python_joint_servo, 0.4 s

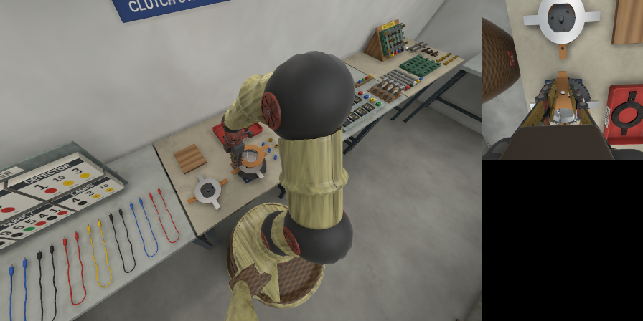R joints 10 -8 34 116 0 38 -100, 417 -69 159, -1 0 -100, 100 0 -1, 26. Torso joints 253. Camera 32 153 880, 44 -30 -85, -55 -83 0
arm.servo_j([0.181, -0.137, 0.596, 2.018, 0.003, 0.672, -1.749])
arm.gripper.move(0.026)
torso.move(0.253)

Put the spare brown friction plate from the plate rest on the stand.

arm.servo_j([0.181, -0.094, 0.641, 2.014, -0.005, 0.585, -1.743])
arm.gripper.move(0.018)
